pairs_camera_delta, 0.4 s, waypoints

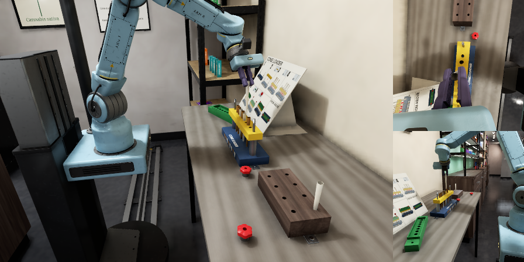R 161 -156 771, 25 96 -16, -93 19 -32, 11. Base. Camera 428, -4 -91 -40

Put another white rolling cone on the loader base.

position x=+1 y=+22 z=+11 rotation rx=+0.1 ry=-0.1 rz=+0.0 grip=-2 | base forward=+0 left=+0 turn_left=+0.0
